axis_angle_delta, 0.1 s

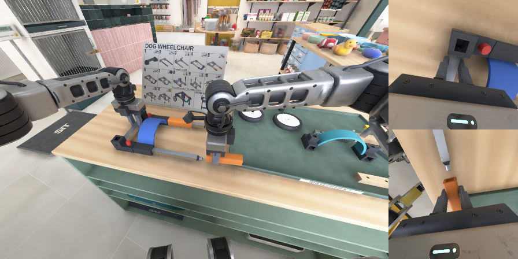R 364 -110 48, -3 -7 -100, 95 -32 0, 27. L 592 187 16, -1 -3 -100, -33 -94 3, 23. Base. Head -7 43. Camera 122 -10 403, 72 -9 -69, -12 -99 0

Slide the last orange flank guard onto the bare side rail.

right position: 0.0 0.0 0.0; gripper: 0.0
left position: 0.0 0.1 0.1; rotation: -0.96 0.28 0.00 3.0; gripper: 0.0
base: 0.0 0.0 0.0
